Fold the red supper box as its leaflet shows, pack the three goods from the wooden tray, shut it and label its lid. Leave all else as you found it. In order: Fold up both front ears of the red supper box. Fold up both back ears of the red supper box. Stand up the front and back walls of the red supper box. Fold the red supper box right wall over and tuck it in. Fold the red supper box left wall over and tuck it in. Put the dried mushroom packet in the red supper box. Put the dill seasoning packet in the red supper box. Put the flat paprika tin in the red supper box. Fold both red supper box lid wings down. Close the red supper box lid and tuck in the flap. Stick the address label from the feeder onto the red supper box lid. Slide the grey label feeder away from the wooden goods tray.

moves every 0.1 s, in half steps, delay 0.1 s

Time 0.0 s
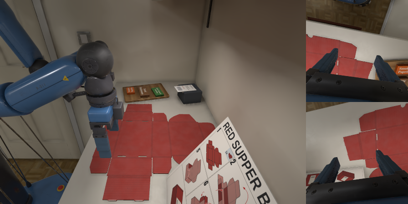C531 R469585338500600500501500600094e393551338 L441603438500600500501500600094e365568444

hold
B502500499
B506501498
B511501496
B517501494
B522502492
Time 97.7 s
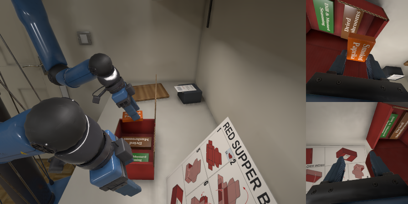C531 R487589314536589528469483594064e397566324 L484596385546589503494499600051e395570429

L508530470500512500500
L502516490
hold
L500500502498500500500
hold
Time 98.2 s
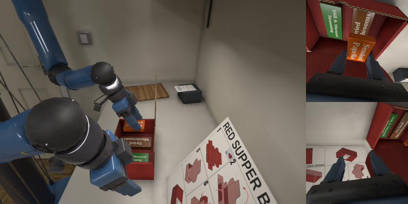C531 R487589314536589528469483594064e397566324 L485601379546589499502500600051e397569427

hold
L502524498
L504552498500498500500
L502566500
L500568500
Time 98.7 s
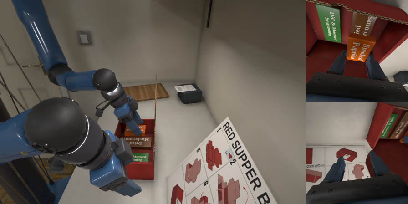C531 R487589314536589528469483594064e397566324 L486609379546589499501500600051e397569427

L498556500
L498538500
L500520500
hold
hold
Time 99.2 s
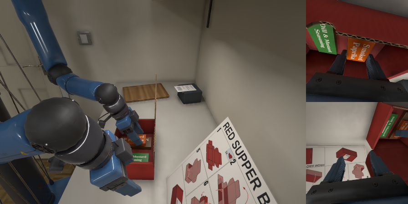C531 R487589314536589528469483594064e397566324 L486620379546589499501500600052e396569428

R504496502492482496500 L500500500500500500513
R510492502486464492500
R514488504484458490500
R512488504484458490500 L500494500
R512490504484460490500 L500460500
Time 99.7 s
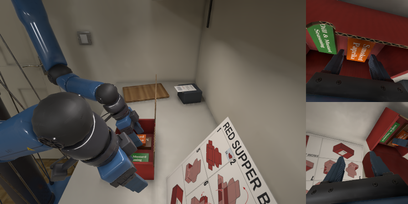C531 R489587314534590528446494584064e399565324 L486620379546589499501500600065e396569428

R512490504484460490500 L498422504502502500500
R512488504482458488500 L498404520504516500500
R512488502484460488500 L496406540508532498500
R512490504484460490500 L494430564514548498500
R512490506484460490500 L494458578518560498500
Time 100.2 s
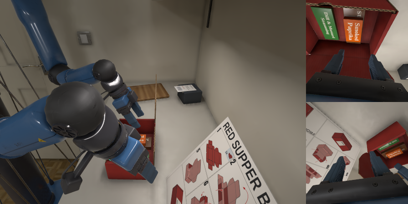C531 R492585315532591527420511560064e404563323 L486601383546589496514497599065e395570430

R514488508484460490500 L494474584520564496500
R514490510482458490500 L494478582520564496500
R514490514482458490500 L500476578518564498500
R514492522484462490500 L508474574518564498500
R514496538488468492500 L520470570520566496500
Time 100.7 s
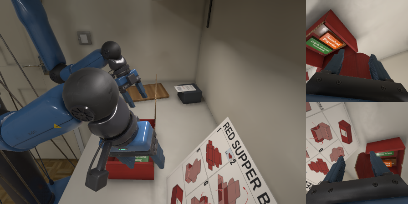C531 R496582318531592524405527517064e408561324 L485591407542589483570480568065e390572439

R512498552492478494500 L532466562520566496500
R510500554496488496500 L544462552520564496500
R506502546 L550464536518562496500
R502502526 L550474494516552498500
L546484452512540498500
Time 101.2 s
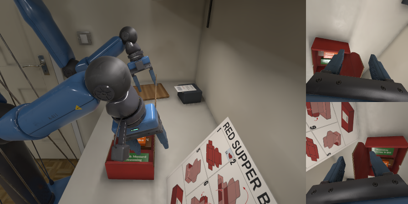C531 R499582331531592524405531502064e409561329 L496582420533591475594469513065e405568442

L528496428508522498500
L512502428
L502502456500500500500
L498498486
hold
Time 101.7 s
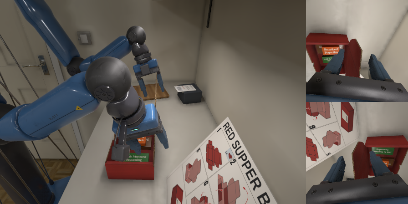C531 R499582330531592524405531502064e409561329 L501582405529592476595469498065e414564436

hold
hold
hold
R500500496 L500500498
hold
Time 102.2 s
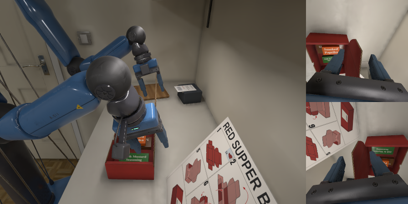C531 R499582331531592524405531502064e409561329 L501582406530592475595469498065e414564436

hold
hold
R490500500500500500460 L492500502500500500460
R482500500500500500460 L484502502500500500460
R480502500500500500460 L480502500500500500460
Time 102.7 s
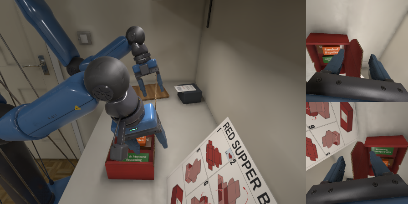C531 R498582330531592524405531502064e409561329 L500582406530592475595469498065e413564436

R480502500 L478502500
R480502502 L480502500
R480502502500500500460 L480502502500502500460
R480504502500500500460 L480504502500502500461
R480504502500504500500 L482504502498496500500
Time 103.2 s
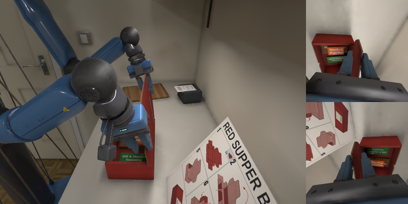C531 R492583331531592524405531502024e404563330 L494583406530592475595469497025e409566437

R482504502506522502500 L482504500492478502500
R482504502514542502500 L480504498488458502500
R480504504518552502500 L480504496484448502500
R482504506518556502500 L482506494482444502500
R484504508518558502500 L484504492482442504500
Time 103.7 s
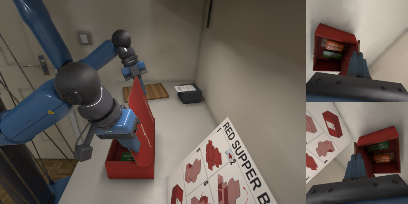C531 R487584332537590522411528535002e397567331 L489584406536590476591472531002e401569438

R486504512518558504500 L486504490484442504500
R488502514516556506500 L488504488484444504500
R490502514516554504500 L488502486486446506500
R490502516516558504500 L490500482484442506500
R490500520516564504500 L490502480484436506500
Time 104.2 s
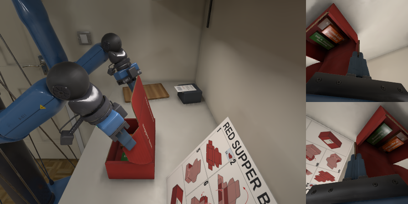C531 R484585335544589514442516580002e388570334 L486585402543589484563483576002e395571437

R492500524518566504500 L492500478484434504500
R496500524518566504500 L494500478484434504500
R498500522516562502500 L498500478484438504500
R500500520514556502500 L500500480486444502500
R500498516512546500500 L500500484488454500500
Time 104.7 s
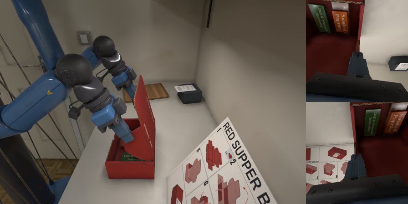C531 R482585341546589500497502600002e386571338 L484585396546589497508499600002e395570433

R498500514508536498500 L498500488490464496500
R490508508506522486500 L490508494494478486500
R478518502502508472500 L478518498498492472500
R468526498500502460500 L468526502500498460500
R462532498500500454500 L462532502500498452500
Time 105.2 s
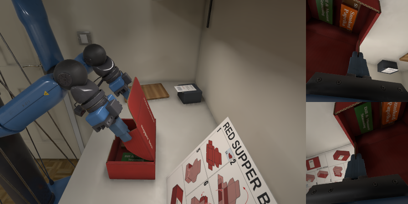C531 R480588344557582494519494598002e377573339 L482588394558582503487506599002e390571433

R464538498500500450500 L464538504500500450500
R470542498500502450500 L472542504500500450500
R478542498500502454500 L478542504498498454500
R484540498500502460500 L484540502498498460500
R488532496500502468500 L490534502500500468500
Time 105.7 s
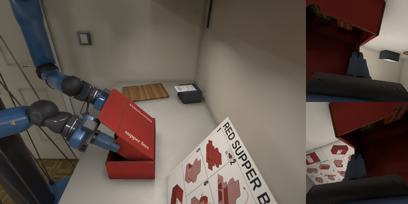C531 R472598344587548493514488598002e344572334 L474598394588548502491512599002e369573450

R492522498500500478500 L492524502500500478500
R496512500
L498506502498500498500
hold
hold
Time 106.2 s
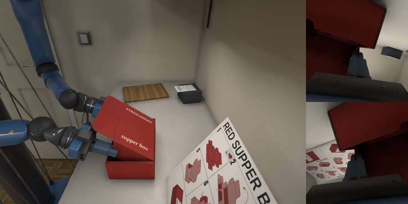C531 R471602344593536493512486598002e339570333 L472602394593536501493514599002e366573454

R498500500502500500534
hold
hold
hold
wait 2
R500500500
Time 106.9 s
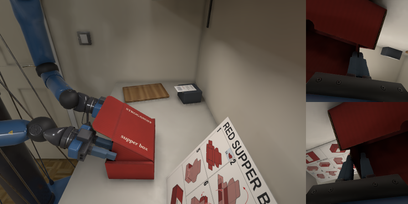C531 R471602344593536493512486598029e338570333 L472602394593536501493514599002e366573454

hold
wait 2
R496498500
R470488504502500500500
R446476508508502504500
R444470518530504512500
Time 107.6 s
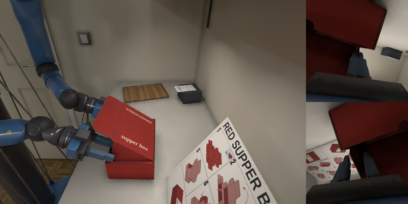C531 R468601344593536494513485598036e336569332 L473602394593537501493514599002e366573454

R452468530554506520500
R462468538564508524500
R468470542568508526500
R470470542570508528500
R470468540570508528500
